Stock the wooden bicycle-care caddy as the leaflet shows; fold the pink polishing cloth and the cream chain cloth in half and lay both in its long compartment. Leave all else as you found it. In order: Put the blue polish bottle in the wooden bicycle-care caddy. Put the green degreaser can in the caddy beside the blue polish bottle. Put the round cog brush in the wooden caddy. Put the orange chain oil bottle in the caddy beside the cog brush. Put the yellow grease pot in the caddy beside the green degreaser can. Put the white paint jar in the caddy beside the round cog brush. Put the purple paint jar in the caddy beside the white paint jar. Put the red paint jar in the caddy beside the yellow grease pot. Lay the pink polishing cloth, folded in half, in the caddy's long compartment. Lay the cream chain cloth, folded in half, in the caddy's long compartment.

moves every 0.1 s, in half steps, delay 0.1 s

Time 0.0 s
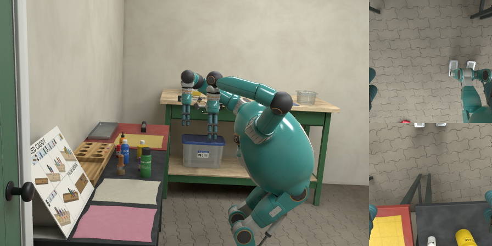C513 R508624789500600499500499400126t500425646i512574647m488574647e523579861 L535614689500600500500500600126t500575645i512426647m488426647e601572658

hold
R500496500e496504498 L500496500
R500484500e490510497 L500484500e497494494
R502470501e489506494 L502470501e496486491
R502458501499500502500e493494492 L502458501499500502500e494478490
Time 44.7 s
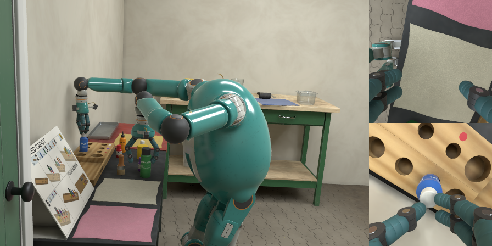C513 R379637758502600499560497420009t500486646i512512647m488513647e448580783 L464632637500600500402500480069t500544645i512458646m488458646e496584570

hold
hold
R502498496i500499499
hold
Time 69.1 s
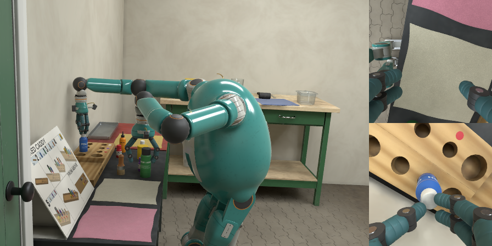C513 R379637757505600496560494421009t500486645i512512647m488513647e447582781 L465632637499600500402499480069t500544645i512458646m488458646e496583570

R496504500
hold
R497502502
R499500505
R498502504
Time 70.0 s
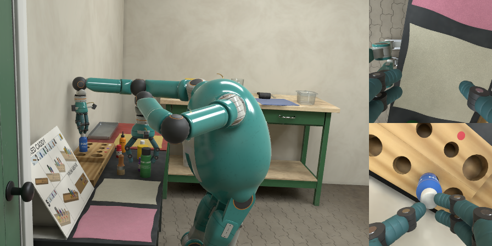C513 R378637758505600496560494421010t500486646i512512647m488513647e447581781 L464632637500600500402500480069t500544645i512458646m488458646e496583570

R501498502
R501500502t500501500i500500499
R501504502i500501500
R500506500
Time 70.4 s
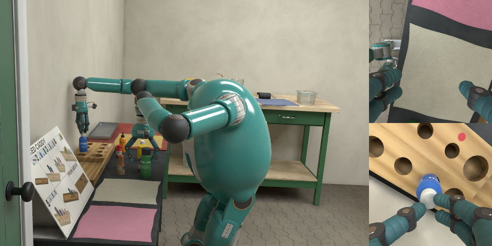C513 R378637759505600496560494421009t500486646i512512646m488513647e447581781 L464632637499600500402499480069t500544645i512458646m488458646e496583570

R502506499
R502506499
R500506500t500499500
hold
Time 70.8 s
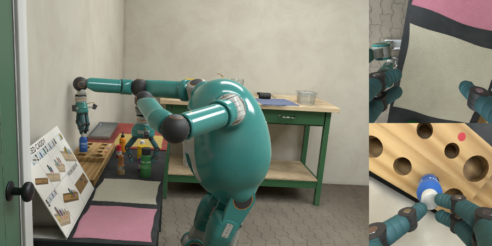C513 R379637758504600496560494421009t500487645i512513646m488513647e447582781 L465632637499600500402499480069t500544645i512458646m488458646e496583570

hold
R502502503
Rt500498501
R500500504
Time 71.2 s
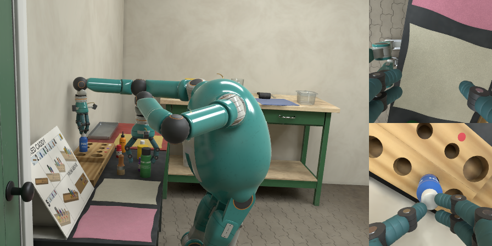C513 R379637759505600496560494421009t500487645i512513646m488513647e447582781 L464632637500600500402500480069t500544645i512458646m488458646e496583570

R502500503i500499501
hold
Ri500498500
R500500500
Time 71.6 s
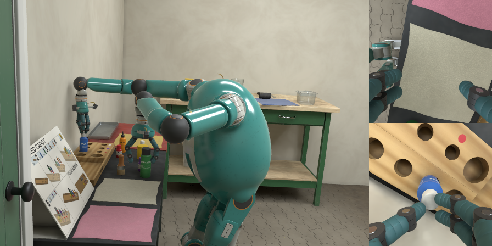C513 R379637759505600496560494421010t500486646i512513647m488513647e448581782 L465632637499600500402499480069t500544645i512458646m488458646e496583570

hold
R500494500t500496500i500503499m500503500
R500482500
R505472497t500494500i500507500m500506500
R518470487500498500500t500488499i500514500m500513499
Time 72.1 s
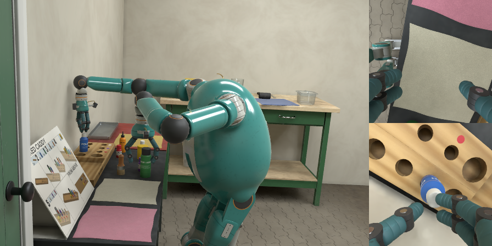C513 R379635759505600496560494421016t500482646i512515646m488515647e448581782 L464632637500600500402500480069t500544645i512458646m488458646e496583570

R538476473500496500500t500481500i500521500m500521500
R560488456501494502500t500483500i500518500m500519500
R577496446503494501500i500512500
R582498443502494499500
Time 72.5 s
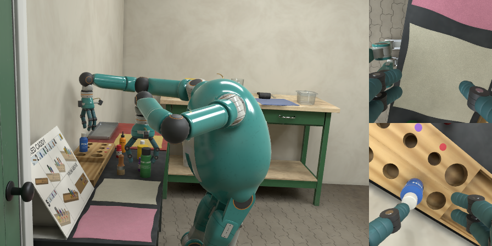C513 R389630752504600497563495423054t500464646i512535647m488535647e451580788 L464632637500600500402500480069t500544645i512458646m488458646e496583570

R583500440500492500500
R583500440500492500500
R583498440500492500500e507496512
R583498440500492500500
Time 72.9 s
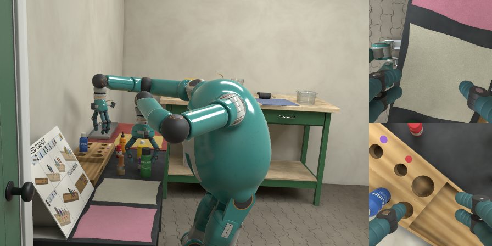C513 R407630739503600498567496426059t500461646i512538647m488538647e454581794 L464632637500600500402500480069t500544645i512458646m488458646e496583570

R581498441501492502500
R581498441501492502500
R581500441500494500500
R581500441500494500500
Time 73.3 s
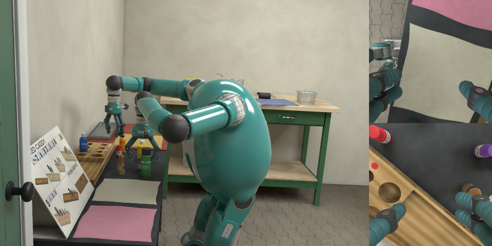C513 R427630724501600499572498430060t500461646i512538647m488538647e453581793 L464632637500600500402500480069t500544645i512458646m488458646e496584570

R583498440500492500500
R583498440502492499500
R581498441502492499500
R580498439501492502500
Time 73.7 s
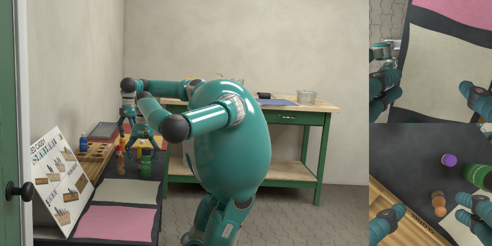C513 R443629712501600500575499434060t500461646i512538647m488538647e450582787 L464632637500600500402500480069t500544645i512458646m488458646e496584570

R581498441501492502500
R580500442500494500500e475486429
R565504453500494500500e481474439
R540514470e489488460
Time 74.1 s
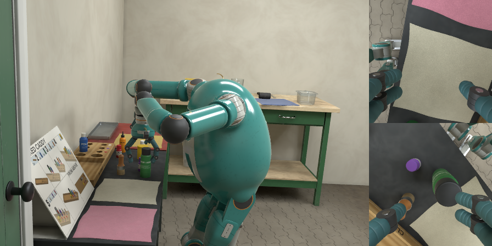C513 R461629700500600500579500438060t500461646i512538647m488538647e444582773 L464632637500600500402500480069t500544645i512458646m488458646e496584570

R520520486e496506481
R507512496
hold
hold
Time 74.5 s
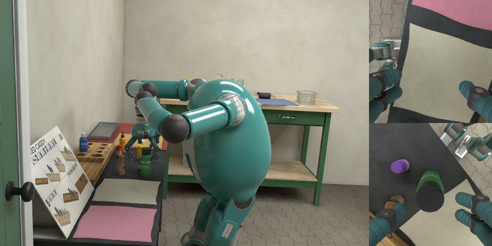C513 R465632697500600500579500439060t500461646i512538647m488538647e443581767 L464632637500600500402500480069t500544645i512458646m488458646e496584570

R497512499t500504500i500497500m500497500
R496524500t500505500i500495500m500495500
R498528501t500505500i500495500m500495500
R498526501t500504500i500495500m500495500
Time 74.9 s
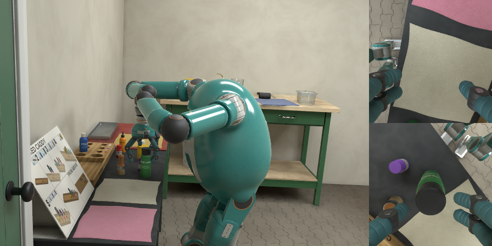C513 R464635697500600500579500439052t500465646i512534647m488534647e443583768 L464632637500600500402500480069t500544645i512458646m488458646e496584570

R500524500t500504499i500498499m500498499
R500522500t500509498i500494499m500494499
Rt500503500i500498500m500498500
R500504500t500498501
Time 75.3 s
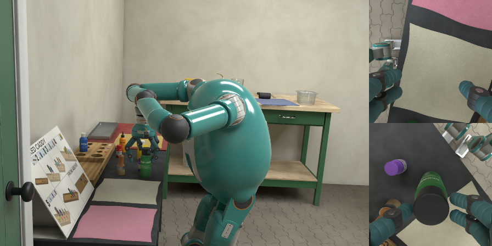C513 R464640697500600500579500439041t500472645i512530646m488530646e443586768 L464632637500600500402500480069t500544645i512458646m488458646e496584570

Rt500496501
Rt500505500i500496500m500496500
Rt500505500
Rt500505500i500495500m500495500
Rt500500499i500501500m500496500
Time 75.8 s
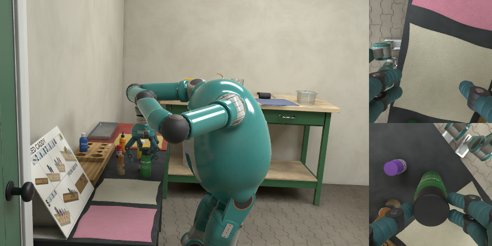C513 R464640697500600500579500439038t500473646i512528646m488527646e443586768 L464632637500600500402500480069t500544645i512458646m488458646e496584570

Rt500503499i500498500m500499500
Rt500510498i500494499m500495499
Rt500515495i500489497m500491497
Rt500511497i500491498m500493498
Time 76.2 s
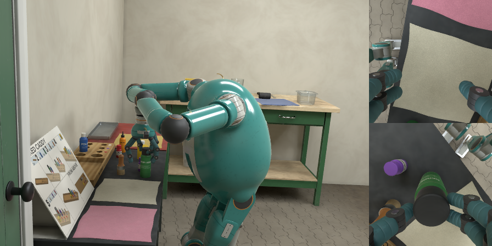C513 R464640697500600500579500439035t500474645i512527647m488525646e443586768 L464632637500600500402500480069t500544645i512458646m488458646e496584570

R500486500t500511497i500489498m500492498
R500462500
R500432500i500489497
R500408500
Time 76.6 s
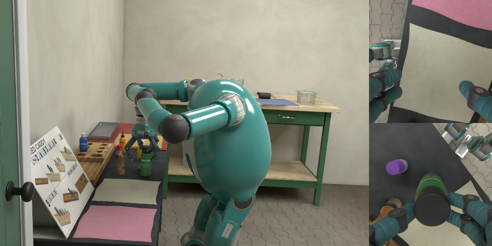C513 R464636697500600500579500439033t500475645i512527647m488524646e443584768 L464632637500600500402500480069t500544645i512458646m488458646e496584570

R495396503t500513496i500488497m500491498
R484398509t500515495i500487496m500490497e508412514
R463420519500504500500t500516495i500486496m500489497e515426533
R434456534500506500500e519468549
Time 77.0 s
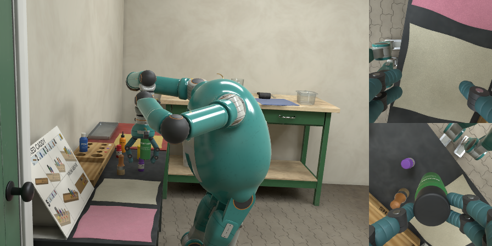C513 R462616698500600500579500439033t500475645i512527647m488524646e443569768 L464632637500600500402500480069t500544645i512458646m488458646e496584570

R413490546501508497500e519502556
R405508548499508498500e517512553
R407518547500508500500e514514545
R409518546500508500500
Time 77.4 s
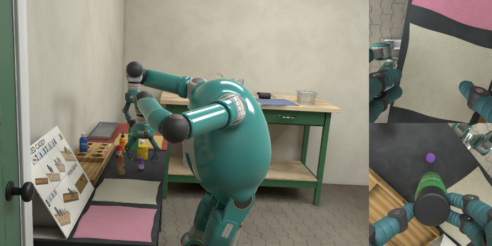C513 R443612708501600499575499434033t500475645i512527647m488523646e448567782 L464632637500600500402500480069t500544645i512458646m488458646e496584570

R406514545501508502500
R407518547500508500500
R407518547500508500500
R407518547498508501500
